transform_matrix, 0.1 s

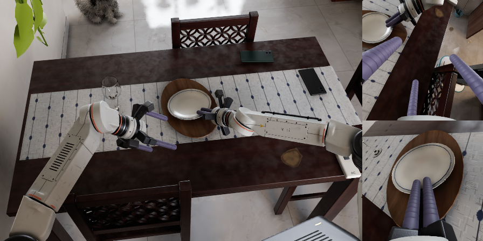R 808 58 42, 66 50 -56, 73 -57 36, 9. L 594 225 207, 11 -71 -69, -80 -47 36, 116. Camera -49 230 1161, 59 -6 -80, -12 -99 -1
right matrix: 0.139 0.735 0.664 0.808 0.651 -0.573 0.498 0.058 0.746 0.363 -0.558 0.042; gripper: 0.009
left matrix: 0.585 -0.804 0.107 0.594 -0.517 -0.471 -0.714 0.225 0.625 0.362 -0.692 0.207; gripper: 0.116

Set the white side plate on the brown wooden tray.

right matrix: 0.139 0.735 0.664 0.809 0.652 -0.573 0.498 0.058 0.746 0.363 -0.558 0.042; gripper: 0.026
left matrix: 0.584 -0.804 0.108 0.594 -0.517 -0.472 -0.714 0.225 0.626 0.361 -0.691 0.207
